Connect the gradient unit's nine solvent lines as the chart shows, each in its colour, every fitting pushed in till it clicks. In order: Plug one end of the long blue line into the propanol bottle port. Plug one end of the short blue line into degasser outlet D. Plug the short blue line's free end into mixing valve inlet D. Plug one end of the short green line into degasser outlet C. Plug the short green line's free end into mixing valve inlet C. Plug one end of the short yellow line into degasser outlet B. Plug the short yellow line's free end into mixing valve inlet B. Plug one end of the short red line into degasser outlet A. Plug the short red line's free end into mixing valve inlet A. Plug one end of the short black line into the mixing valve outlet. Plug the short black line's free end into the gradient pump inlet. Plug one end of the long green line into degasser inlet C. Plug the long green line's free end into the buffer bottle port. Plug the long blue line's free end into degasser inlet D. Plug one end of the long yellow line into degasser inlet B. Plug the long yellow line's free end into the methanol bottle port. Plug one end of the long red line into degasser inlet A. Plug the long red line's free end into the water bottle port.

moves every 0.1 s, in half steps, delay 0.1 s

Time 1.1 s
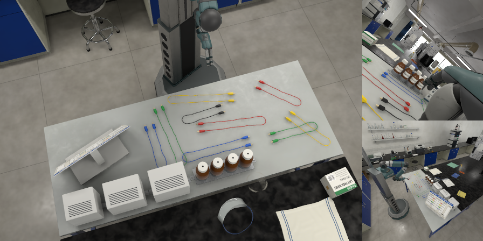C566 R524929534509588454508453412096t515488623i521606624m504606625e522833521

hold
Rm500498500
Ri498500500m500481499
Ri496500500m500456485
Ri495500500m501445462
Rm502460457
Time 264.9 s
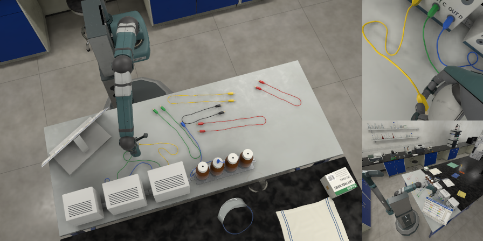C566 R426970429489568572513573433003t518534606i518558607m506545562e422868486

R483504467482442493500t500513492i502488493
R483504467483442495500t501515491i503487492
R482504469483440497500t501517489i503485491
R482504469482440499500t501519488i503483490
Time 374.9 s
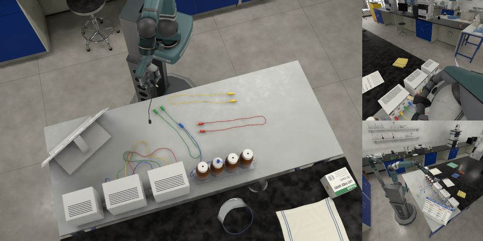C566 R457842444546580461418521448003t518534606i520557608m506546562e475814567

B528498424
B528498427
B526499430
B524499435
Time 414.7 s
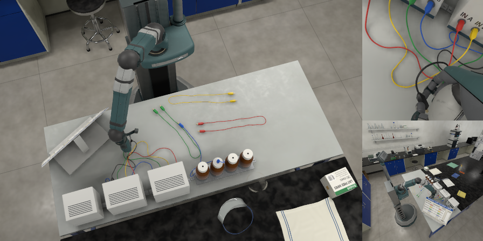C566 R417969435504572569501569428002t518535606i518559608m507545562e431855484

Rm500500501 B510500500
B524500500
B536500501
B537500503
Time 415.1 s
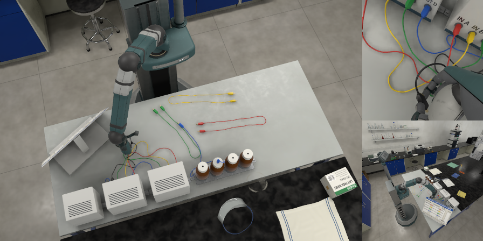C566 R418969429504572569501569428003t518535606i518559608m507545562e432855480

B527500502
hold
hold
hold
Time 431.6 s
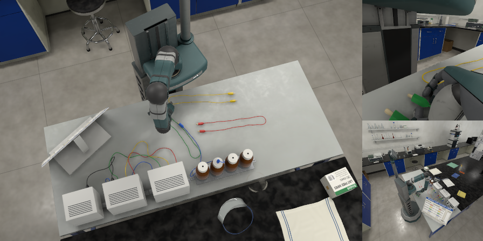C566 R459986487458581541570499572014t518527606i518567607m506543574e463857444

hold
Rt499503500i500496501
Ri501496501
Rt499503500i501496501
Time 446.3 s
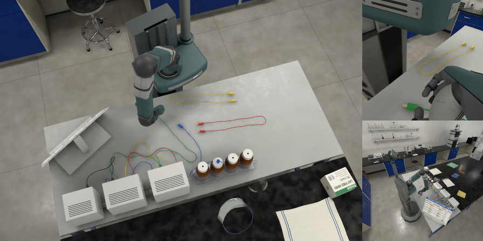C566 R447971477464588530583516553013t517527607i518567608m506543574e452835465

R498542518501472470500
R499542508500482480500
R500526502499490490500
R500510500
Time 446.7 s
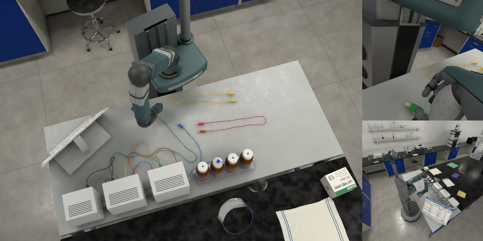C566 R447980480477594525574500567013t517527607i518567608m506543574e445844458

R500500500500500500500
hold
hold
hold
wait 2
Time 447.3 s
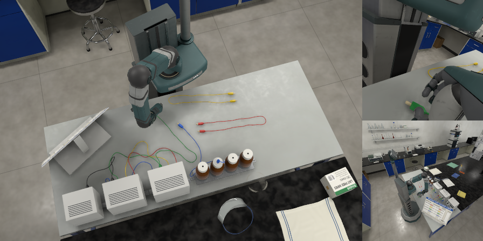C566 R447980480477594525574500568013t517527607i518567608m506543574e445844458

R502500500
hold
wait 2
R500506500
R500514498
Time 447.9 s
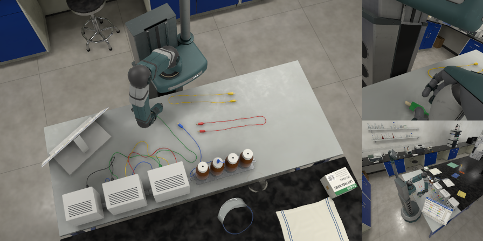C566 R447980480477594525574500568013t517527607i518567608m506543574e446844458

R500524498
R500530500
R500528500
R500520500
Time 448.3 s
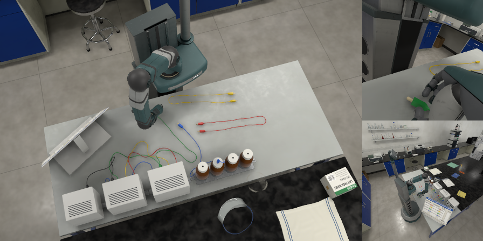C566 R447984480477594525574499568013t517527607i518567608m506543574e444848455

R500510500
Rt500505500i500495500
hold
R500506500500500500500t500504501
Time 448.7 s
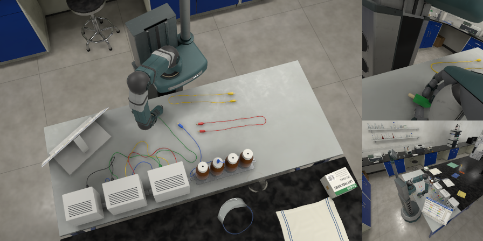C566 R447986480477594525574500568010t518529606i518564607m506543574e444850454

Rt499502501i500496501
Rt499502501i500496501
Ri500496501
Rt499499500i500499500
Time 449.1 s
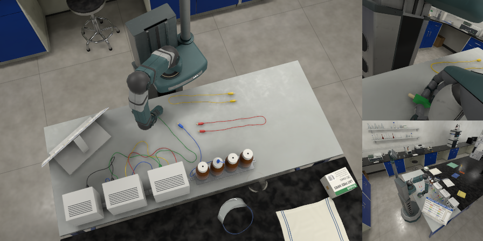C566 R447986480477594525574500568005t518532606i518560607m507543574e444850454

Rt499501499i500498499m500500498
Rt500504498i501497498m500500497
Ri501496499m500500497
Rt500504499i501495499m500500497
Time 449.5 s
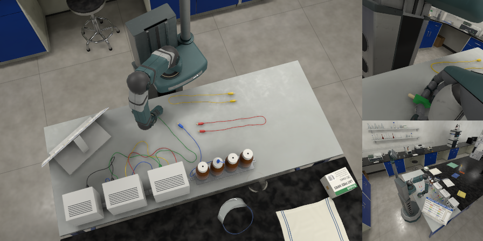C566 R447986480477594525574500568004t518533605i519559606m507544572e444850454

Rt500504499m500500497
Rm500500497
hold
Rm500500497
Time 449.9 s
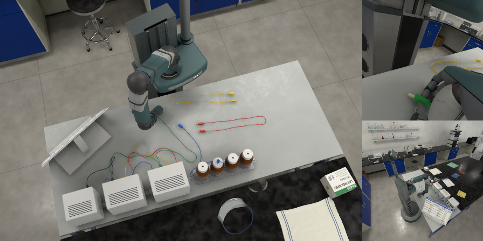C566 R447986480477594525574500568003t519533605i519559607m507544569e444850454

Rt500505498i501493498m500500497
R500494500t500512494i502488494
R500482500t501518490i503482489m500501498
R502468502t502517491i503484491m500501498
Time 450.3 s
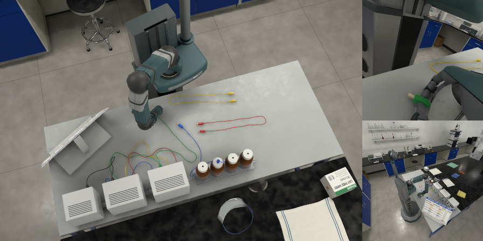C566 R447985480477594525574500568002t518534606i519558606m507544565e444850454

R504456498500498500500t502514493i502487494m500501498
R512444483500490500500t501510495i501491496m500501497
R521436468500482500500t501509496i501492497m500501498
R535432449500472500500t501512494i502490495
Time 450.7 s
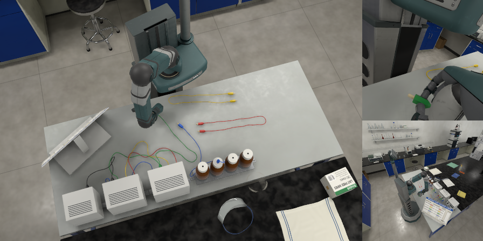C566 R448975478476594524570500571003t518534606i518557607m507545562e448842459

R546432436500464500500t502514492i503488493m500500501
R553436425502464500500t502516491i503486492
R556440421500466500500t502518490i503485491
R556442419496472502500t503519488i504483489
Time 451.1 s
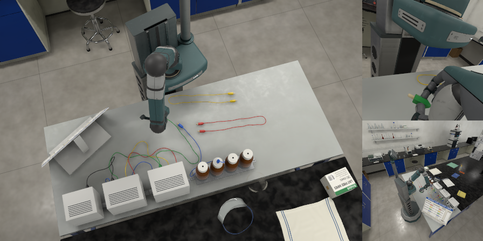C566 R458961464470594517551500586003t518534606i519557607m507545563e464833464

R556446421487478505500t503520488i504482489
R549456432475490508500
R539464445463500509500
R532470455457508508500
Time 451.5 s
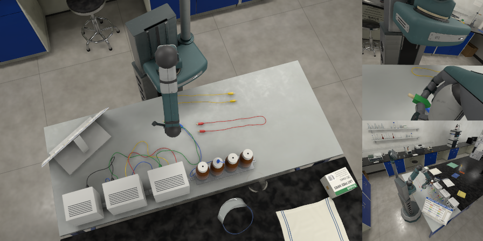C566 R470950447464593498540518590002t518534606i519557607m507545563e476826474

R532472457455512506500
R532474455455516504500
R532474455454516502500
R530476455456516498500
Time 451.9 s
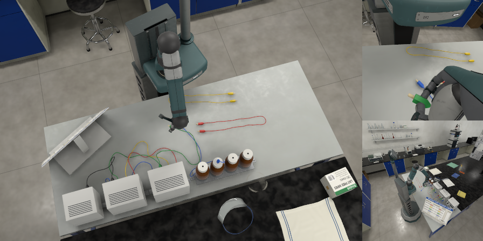C566 R477944437459587473548546575002t518534606i519557607m507545563e477820486

R530476457456518494500
R530476455457520492500
R530478455457518490500
R532478455459518488500
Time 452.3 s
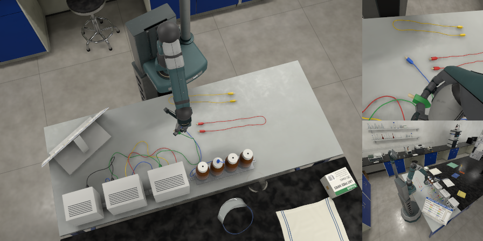C566 R483940428458579455558562554002t518534606i519557607m507545563e477818493

R534480457459520484500
R536480455460520482500
R536482455462518480500
R536482455462518478500
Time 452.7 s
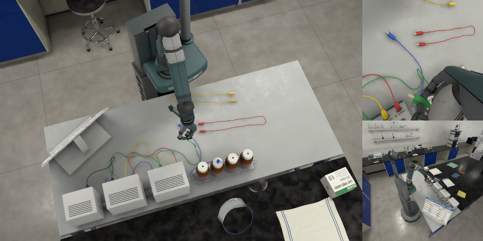C566 R491935417458567438572566522002t518534606i519557607m507545563e477816499

R534482455462518476500
R534484457464518474500
R536486455464516473500
R536488455464514473500
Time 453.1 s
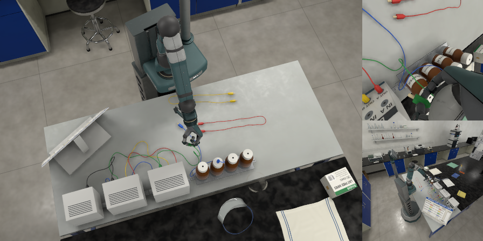C566 R496931408460558429583556499002t518534606i519557607m507545563e477816499

R534488455467514471500
R535490453467512469500
R535494453467512469500
R537498453467510467500
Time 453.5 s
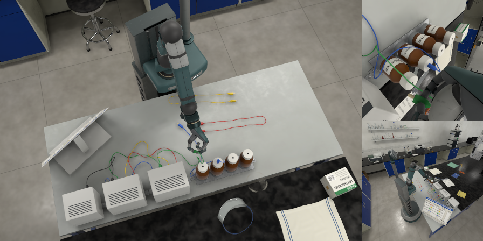C566 R504928397464547419592531477002t518534606i519557607m507545563e481819491

R535500453467508465500
R532512457469508465500
R528526462473506467500
R518540478480504478500
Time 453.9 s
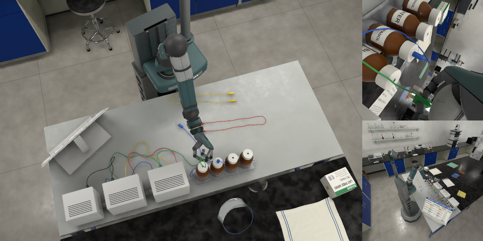C566 R511929387469537412595502467002t518534606i519557607m507545563e486826477

R507546491489502489500
R502532500494500495500t503519488i504484490
Rt502515491i502488493m500500499
Rt502511494i502491496m500500498
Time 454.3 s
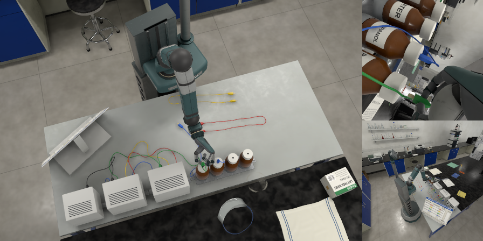C566 R512935386471534411594495467002t519534606i521557607m507545563e489832468

Rt501509495i499492496m500500499
Rt502509495
Rm500500501
hold
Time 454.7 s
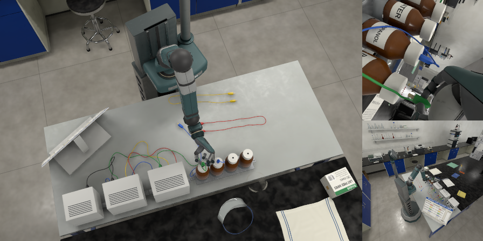C566 R512935386471534411594495467003t519534606i518558607m507545562e489832468

R498500500
hold
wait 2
R502510500504498504500
R502518500505498509500
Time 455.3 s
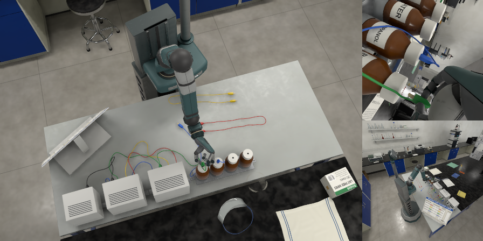C566 R512936386470534411594495467003t519534606i518558607m507545562e489832468

R502516500503498506500
R500512500
R500510500
R500508500
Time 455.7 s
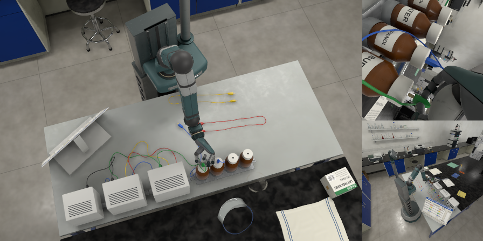C566 R512939386470535411595499468003t519534606i518558607m507545562e490833467

R500506500
hold
Rt502511495
Rt502513493i502489494
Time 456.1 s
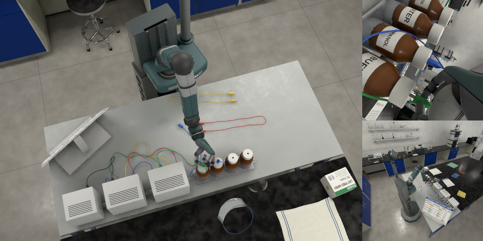C566 R512940386470535411595499468003t519534606i518558607m507545562e490834466

Rt502515492i502487493
Rt502517490i503485491
R500506502498500500500t503519488i502482489
R496514504496500500500i499481487
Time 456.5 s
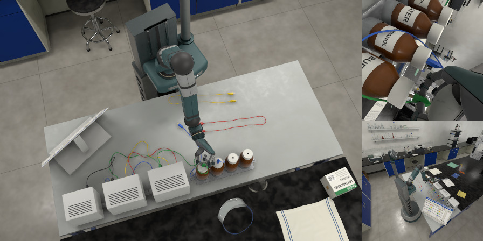C566 R512940386470535411595499468002t519535606i522558608m507545562e490834466

R498514504496500498500t504519488
R498514502498500496500i504482488
R498512500498502496500
R498514500
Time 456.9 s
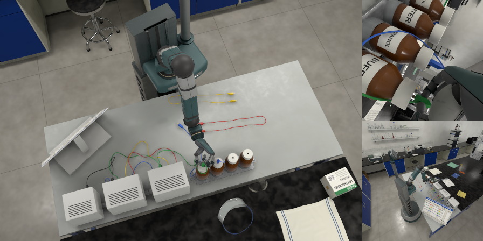C566 R512941386471533410594495467001t518536605i518558607m507545562e491836464

R498516500498500498500
R498518500500500498500
R498518500500500498500
R498518500t503518489
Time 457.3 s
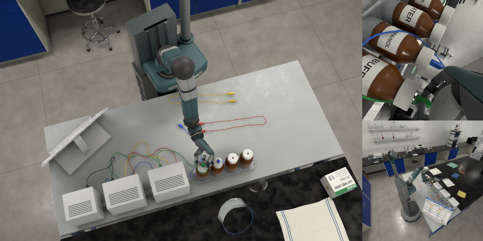C566 R512942386471533410594493467001t517536605i518558607m507545562e492837462

R498514502500500500500
R498514502
R498514502
hold
hold
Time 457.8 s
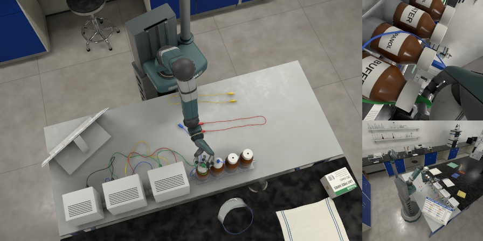C566 R512943386471532410594492467001t516536605i518558607m507545562e492838461

R500506500
R500500500
R500500500
R500500500
hold
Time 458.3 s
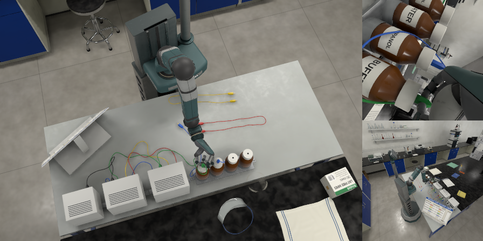C566 R512942386471533410594493467002t517535605i519558607m507545562e492838462

Rt503514492i503485491
R500502500t501505498i501494498
Rt500499500i500501500
Rt499497501i499503500
Rt500495501i500504499
Rt500494500i499506500m500499505
Rt501496500m500499506
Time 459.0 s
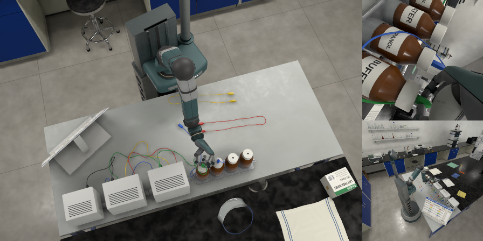C566 R512943386471533410594493467008t516531606i518562607m507545562e492838462

Rt501499500i500502500m500500506
Rm500500506
Rm500499505
Rm500499504
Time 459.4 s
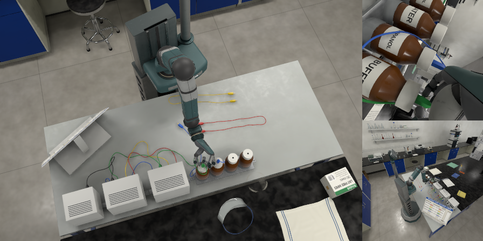C566 R512943386471533410594493467012t517528606i518565607m507545570e492838462

hold
hold
R506492523500498500500t500498500i499502500m500500501
R510482543500494500500m499500501
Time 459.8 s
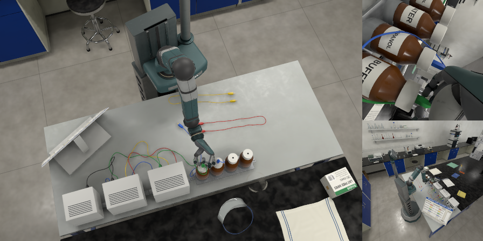C566 R512942386471533410594493467011t517529606i518565607m507544573e492838462

R504458545507494507500
R489438533515498513500
R454436518522504520500
R421448509528510525500
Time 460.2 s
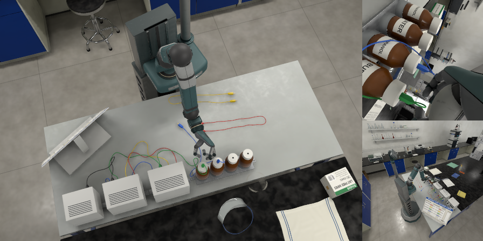C566 R511933395471537412595501470014t517527606i517567608m506543574e489828473

R401470505532514525500
R395488510532516523500
R394504516532516521500
R393516522534516519500
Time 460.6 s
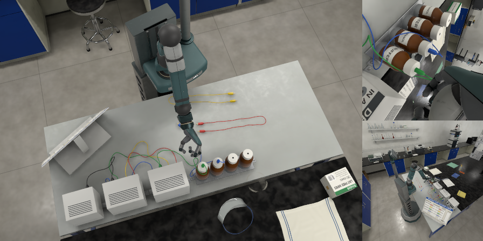C566 R491928397456548424590525464014t517527606i517567608m506543574e478819490

R397528528535514517500
R400536535535512515500
R404544539537512514500
R405548543537512512500
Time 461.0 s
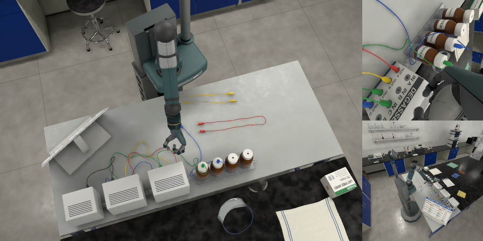C566 R471935405444558441583544465014t517527606i517567608m506543574e474817494

R411552546537510510500
R417556548537508508500
R423560551538508506500
R428564555538508504500
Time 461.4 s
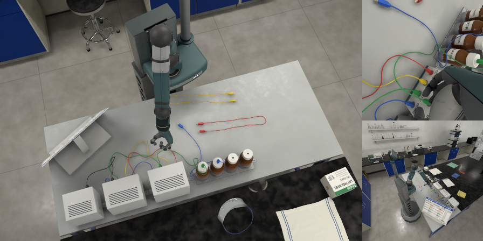C566 R454946415437567462577557473014t517527606i517567608m506543574e470819490

R438564556536506501500
R451560554530504499500
R471538533518502500500
R487514513
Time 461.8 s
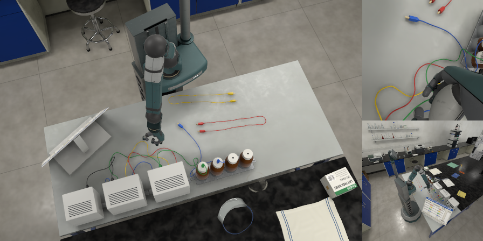C566 R444959427436574480577562485014t517527606i517567608m506543574e464823480

R496500502502500500500
hold
R498500500
hold
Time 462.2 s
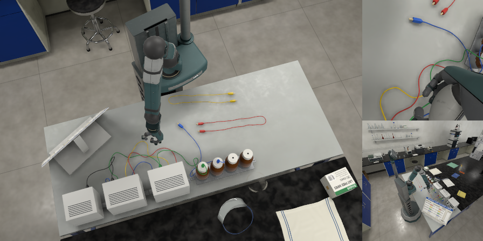C566 R443959428436574481577563486014t517527606i517567608m506543574e463824479

hold
B497500503
B489500511
B477499526
R500498502 B464498543
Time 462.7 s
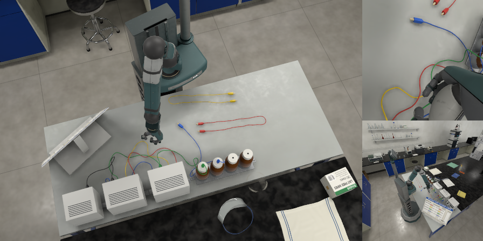C566 R442959429436574481577563486014t517527606i517567608m506543574e462824480

B454497558
R502500502 B445496566
B438495573
B433494576
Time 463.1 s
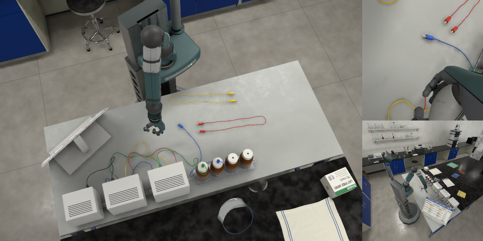C566 R447959444439574472578563498014t517527606i517567608m506543574e458824501

B432494576
B433494573
R501500498 B436494569
B441494562
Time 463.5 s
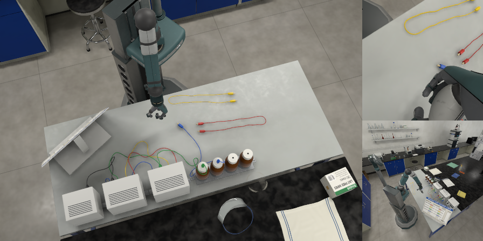C566 R449959463446574461577563512014t517527606i517567608m506543574e451824518

B450495551
B460496538
R502502497 B472497525
B484498511
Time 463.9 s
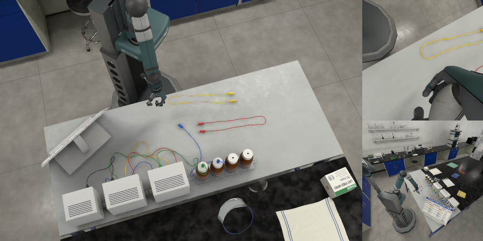C566 R448959481454574452574562526014t517527606i517567608m506543574e440824536

R500500497 B498498504
B511498508
B525498520
R503502500 B537499533
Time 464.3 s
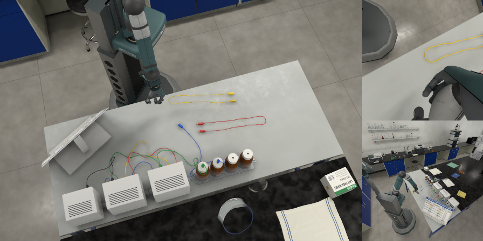C566 R448959481454574452574562526014t517527606i517567608m506543574e440824536

B548500544
R503500500 B556501550
B562502554
R503500500 B566503557
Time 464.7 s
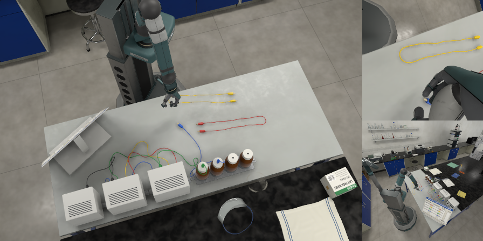C566 R473959476458574448571562532014t517527606i517567608m506543574e460824529

B567504557
B565504554
B561504549
B554503543
